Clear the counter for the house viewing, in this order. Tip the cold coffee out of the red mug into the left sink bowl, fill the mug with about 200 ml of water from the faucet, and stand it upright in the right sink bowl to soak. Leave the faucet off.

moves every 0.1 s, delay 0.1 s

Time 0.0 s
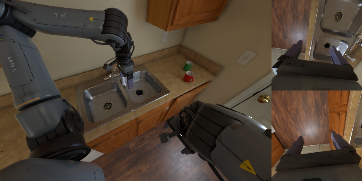C550 R545609273500600500450500587094e540503201 L489594343500600500450500587094e416515325 E561551

hold
B501499502
B502498507
B505496514
B508493521
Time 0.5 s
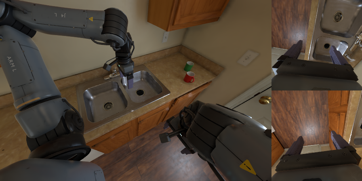C550 R545609273500600500449500586094e540503201 L488594343500600500449500586094e416515324 E561551

B510491529
B512489535
B514487541
B517485547
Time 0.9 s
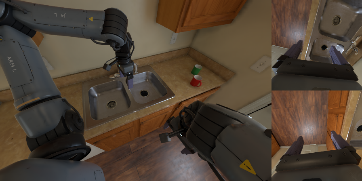C551 R539610273500600500450500587094e533504200 L484595343500600500450500587094e412516326 E561551

B519484554
B521483559
B523481563
B524479567
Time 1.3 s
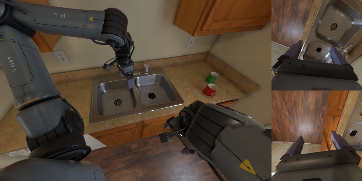C552 R536611272500600500450500586094e529505199 L480596342500600500450500586094e408517325 E561551

B526478572
B527478575
B528478578
B529477580
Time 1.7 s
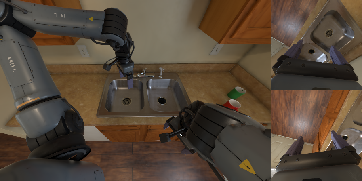C551 R542611277500600500445500584094e542504205 L482596344500600500445500584094e411517322 E561551

B530476581
B530475582
B530475583
B530476583
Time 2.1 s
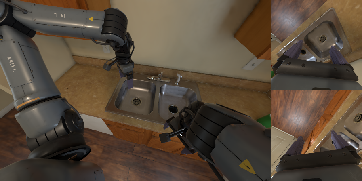C551 R543605272500600500448500585094e537499198 L486590341500600500448500585094e415511324 E561551

B530477581
B529477580
B528477578
B527477575
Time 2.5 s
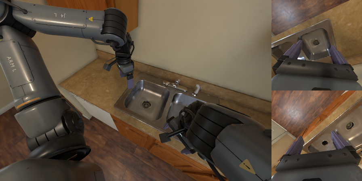C550 R541608275500600500448500585094e535502201 L483593344500600500448500585094e412514326 E561551

B526478571
B525480568
B523481564
B521483559
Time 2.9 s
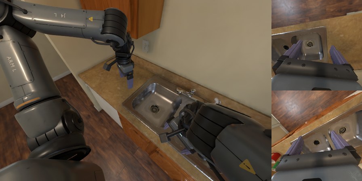C551 R542608274500600500448500586094e536502201 L484593344500600500448500586094e413514326 E561551

B519484554
B517485548
B514487541
B512489535
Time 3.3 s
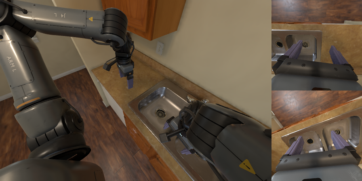C551 R544610273500600500449500586094e539503201 L488595343500600500449500586094e416516325 E561551

B510491529
B508493522
B505496514
B503498507
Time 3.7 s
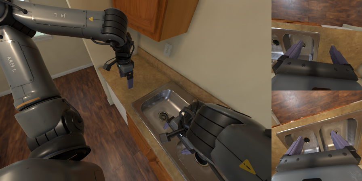C551 R543609272500600500450500587094e537503200 L487594343500600500450500587094e414515325 E561551

hold
hold
hold
hold
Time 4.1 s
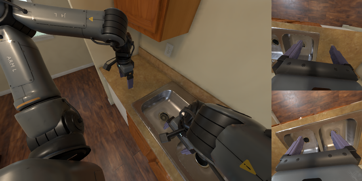C550 R541607272500600500451500587094e535500200 L486592343500600500451500587094e413513326 E561551

hold
R500500500500501503500 L501500501501504498460e498496495
R501501500501503506500 L502500502502508496460e494494490
R503502501502506511500 L504499504503513494460
R503502501503508516500 L506499505504519492500
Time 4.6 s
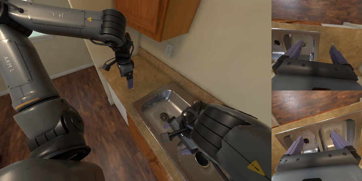C550 R541607272496600501453497588094e538501199 L487592344503600501457500590094e412511324 E561551

R505502501503510521500 L509499506506525489460
R508503500504511523500 L511500506508528488500
R511504499504512524500 L514501505510529488500e478525507
R513505497504512524500 L516501505511529488500
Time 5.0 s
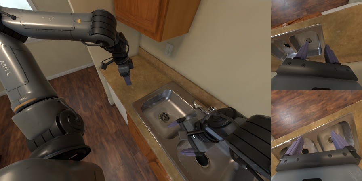C550 R544608272468594508470481594094e556510192 L490592346519598506491496599054e403517325 E561551

R515506496504513524500 L518502505512529488500
R517507495504513524500 L520503504513529489500
R520508493504513524500 L523505503513529490500
R522508491505514523500 L524506503514529490500
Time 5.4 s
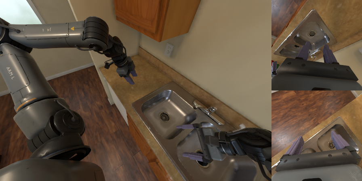C550 R551611270436573525502469595094e579533175 L499593348543590510537473589047e396530329 E561551

R524509489505514523500 L526508502516529490500
R526510486506515522500 L528510500516528490500
R529512482506516521500 L530512498517528490500
R531513479506517520500 L531513497518527490500
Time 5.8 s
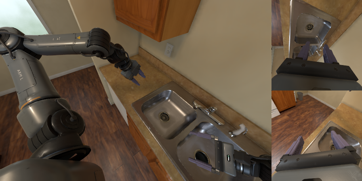C550 R561615266424549543530466589094e585550162 L510596349557582507561451562047e395537333 E561551

R533514475506519519500 L532514496520526490500
R536514472506520517500 L532514496521526490500
R537514467505521516500 L531514496523525491500
R538515464504523515500 L531512497524524492500
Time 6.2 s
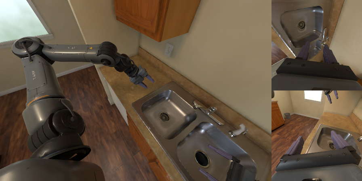C550 R575621255430522568562472573094e585570141 L524602347571570503569429517047e399546340 E561551

R538515460503524513500 L529510498526522493500
R538514457502524511500 L526509501528521493500
R537512454500525510500 L523507504529521495500
R535512453499525509500 L521505505530520497500
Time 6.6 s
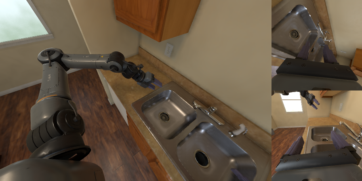C550 R592627237456507589588484545094e575581120 L537607347580560502557426465047e406561346 E561551

R535510451498525508500 L519503506531519499500
R533509450497525508500 L517501507532518500500
R532508450496525508500 L517501506531518502500
R529507449496525508500 L516501505531518503500
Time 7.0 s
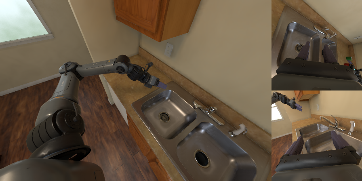C550 R608631215492506599600498508094e562581103 L545608349583556505538451421047e414580349 E561551

R528505448495525507500 L515499504528516503500
R527505447494525507500 L512499503523514503500
R525505446494525506500 L509499502516510503500
R523505445494525506500 L506499501511506502500
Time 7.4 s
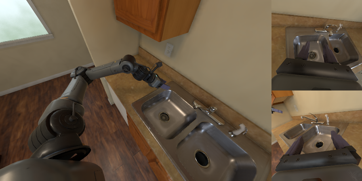C550 R621634189533517593593509465094e546573090 L552608351582557509515493401047e425589351 E561551

R521505445493525506500e470487484 L503500500505503501500e504501501
R518505445493525506500e470489485
R515506444492524506500
R512508443491524506500
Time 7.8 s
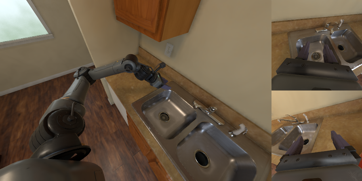C550 R629636167560528575576511436094e536569085 L553608351581557509511500401047e426589351 E561551

R508510443491524506500
R503513443490523506500
R498515449490520507500e482492495
R496515458492516506500e488495497
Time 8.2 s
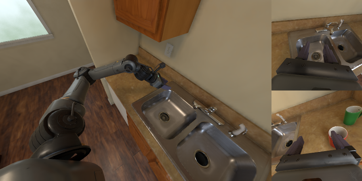C550 R632642139579545541544505410094e525563081 L553609351581557509511500401047e426589351 E561551

R496512470494511505500e492497498
R496509480496507503500
R498504490498504502500
hold
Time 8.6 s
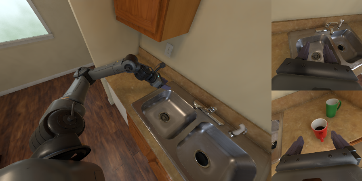C550 R630647127581553525529500404094e522562080 L553608351581557509511500401047e426589351 E561551

R500500501
hold
E498500
E485499
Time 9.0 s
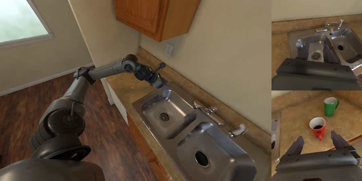C550 R630647127581553524529500404094e522562080 L553608351581557509511500401047e426589351 E560551

E459498
E427496
E396495
E372494
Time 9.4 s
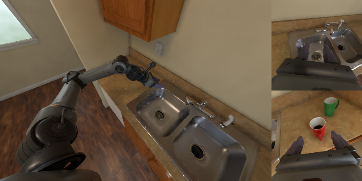C550 R641650145578553533539500408094e539565088 L541612360580557518522500402047e414592347 E549550

E356493
E351492
E358493
E375494
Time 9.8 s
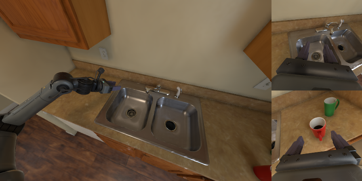C549 R668650229549553569582500443094e612565125 L469612357558557557570500429047e368593278 E518549

E402495
E436496
hold
hold
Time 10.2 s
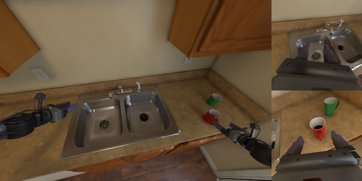C547 R647649314508553584600500490094e650565196 L411611327522557579596500473047e363592209 E490547

hold
hold
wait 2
R500500501
R501503505
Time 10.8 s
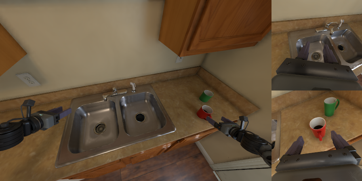C547 R639647326501553585600500499094e652562210 L403609320516557580598500481047e364590198 E489547

R502507510
R503512518
R503516526
R503518530
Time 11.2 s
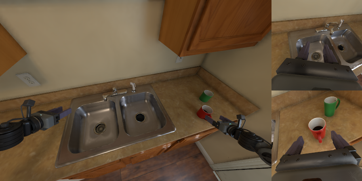C547 R640650331501553585600500499094e652565215 L403609320516557580598500481047e364590198 E489547

R503519529
R502518526
R501515522
R501512517
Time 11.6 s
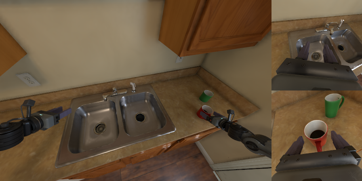C547 R641659345501553585600500499094e651572231 L403609320516557580598500481047e364590198 E489547

R501509513
R501506509
R500503505
R500502502
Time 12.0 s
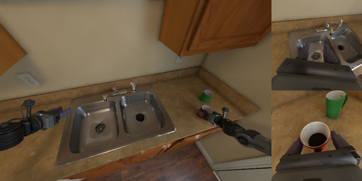C547 R642663350501553585600500499094e650574236 L403609320516557580598500481047e364590198 E489547

hold
R500500500
R500499500500500500460
R500499500500500500460
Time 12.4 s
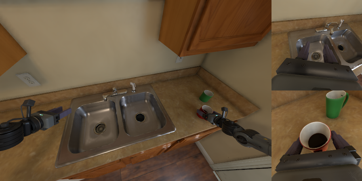C547 R642663350501553585600500499094e650575236 L403609320516557580598500481047e364590198 E489547

R500500500500500500460
hold
R500500500500500500460
R500500500500500500490
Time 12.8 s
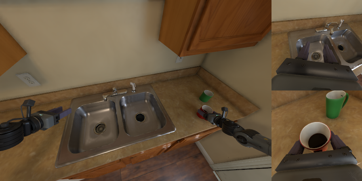C547 R642663350501553585600500499081e650574236 L403609320516557580598500481047e364590198 E489547

R500500500500500500490
R500500500500500500490
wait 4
R499496500
R497492500
R493484501
R487479501501499499500
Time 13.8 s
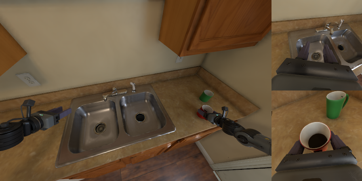C547 R640660350501553585600500499081e650573235 L403609320516557580598500481047e364590198 E489547

R479475500501497500500 L500500500
R470474501500496500500
R461478501500496500500
R453483501500495500500
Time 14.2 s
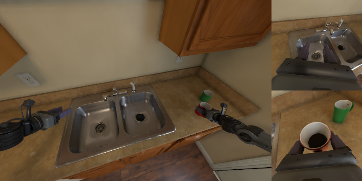C547 R630651350498553585600500503081e651571231 L403609320516557580598500481047e364590198 E489547

R447488501500494500500
R445491501501494501500
R443496500501493501500
R442498500500493500500
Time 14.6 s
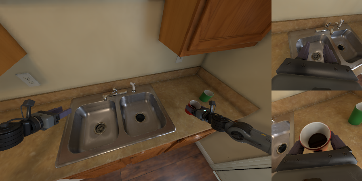C547 R607646350490553584599500511081e650572234 L402609320516557580598500481047e364590198 E489547

R441499500500494500500
R441499500500493500500
R441499499500493500500e489509529
R441498499500493500500e486508531
